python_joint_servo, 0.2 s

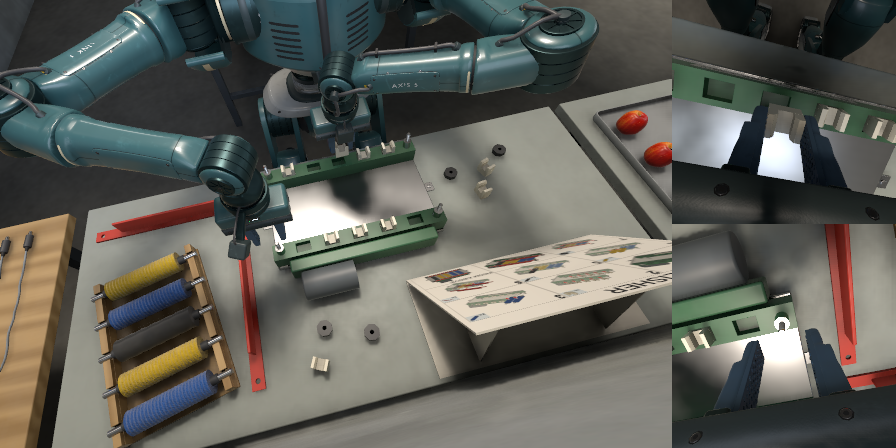R joints 99 48 -101 115 -87 84 -113, 406 -181 964, 0 -1 -100, -1 -100 1, 38. L joints 94 12 -102 129 96 -75 -65, 204 4 930, -18 0 -98, -1 100 1, 29. Torso joints 400. Base. Camera 690 -85 1491, -46 5 -89, 23 97 -7
right.servo_j([1.724, 0.834, -1.761, 2.016, -1.512, 1.466, -1.968])
right.gripper.move(0.038)
left.servo_j([1.648, 0.210, -1.776, 2.253, 1.676, -1.302, -1.131])
left.gripper.move(0.029)
torso.move(0.400)
base.move(0.000, 0.000, 0.000)

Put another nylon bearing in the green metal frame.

left.servo_j([1.637, 0.182, -1.781, 2.245, 1.655, -1.291, -1.116])
left.gripper.move(0.018)
